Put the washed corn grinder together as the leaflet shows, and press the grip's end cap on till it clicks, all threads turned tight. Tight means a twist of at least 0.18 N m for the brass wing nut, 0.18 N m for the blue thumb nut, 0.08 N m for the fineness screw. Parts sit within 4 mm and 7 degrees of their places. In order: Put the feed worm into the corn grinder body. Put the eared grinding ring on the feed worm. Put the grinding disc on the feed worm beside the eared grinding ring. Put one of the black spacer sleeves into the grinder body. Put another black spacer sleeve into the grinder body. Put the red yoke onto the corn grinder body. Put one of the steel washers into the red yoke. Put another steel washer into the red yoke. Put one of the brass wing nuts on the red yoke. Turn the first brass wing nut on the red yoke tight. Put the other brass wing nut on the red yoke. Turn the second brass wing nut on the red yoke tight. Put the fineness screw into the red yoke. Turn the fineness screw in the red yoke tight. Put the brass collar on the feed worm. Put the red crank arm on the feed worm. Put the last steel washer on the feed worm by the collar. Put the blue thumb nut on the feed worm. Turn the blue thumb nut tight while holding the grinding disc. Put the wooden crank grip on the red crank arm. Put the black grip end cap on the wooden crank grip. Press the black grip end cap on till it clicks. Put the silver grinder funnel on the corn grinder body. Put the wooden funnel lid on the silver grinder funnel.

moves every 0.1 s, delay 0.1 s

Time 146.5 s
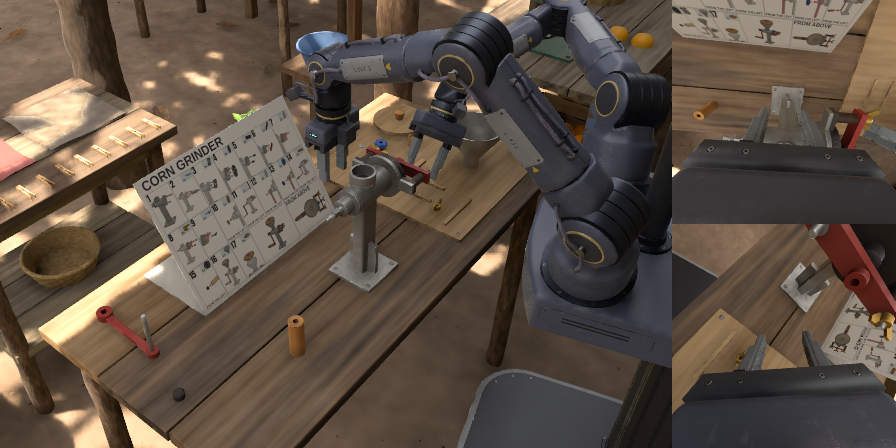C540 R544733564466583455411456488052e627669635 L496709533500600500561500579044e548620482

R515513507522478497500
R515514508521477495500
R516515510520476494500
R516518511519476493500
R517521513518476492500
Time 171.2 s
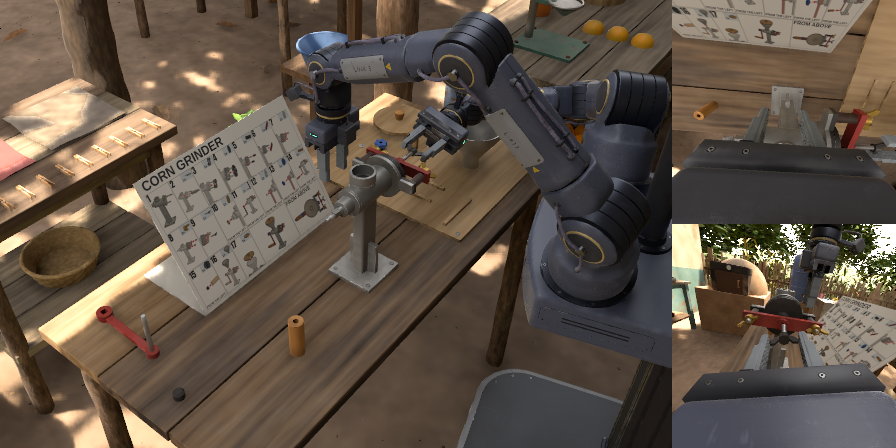C540 R538714559438500422424474560041e650722626 L496709533500600500561500579044e548620482

R498499496
hold
hold
R499499495
hold
hold
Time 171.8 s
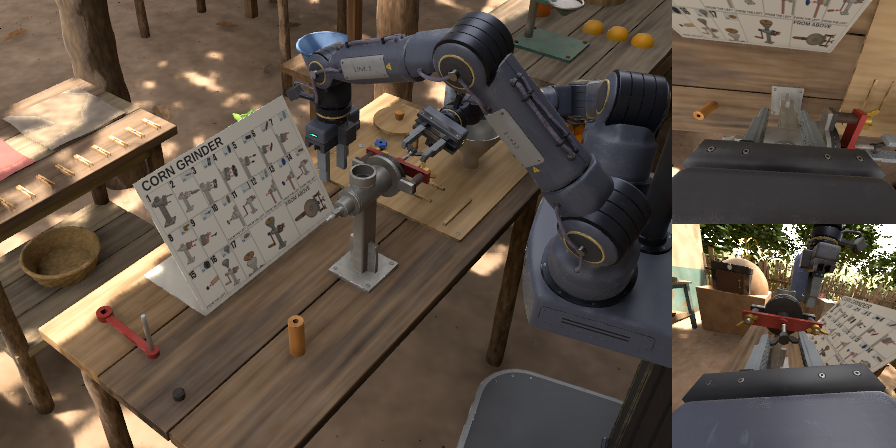C540 R538714559438501421424474560041e649722626 L496709533500600500561500579044e548620482

R499499497
R499499498
R499498498
R499497497
R500497496
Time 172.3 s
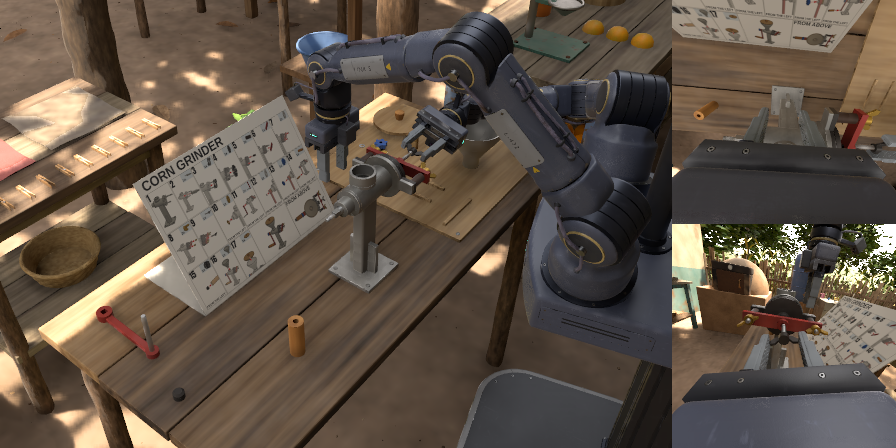C540 R538714559438501421424474559041e649721626 L496709533500600500561500579044e548620482

R501498495
R501500495
R501501495
R501502495
R500502496
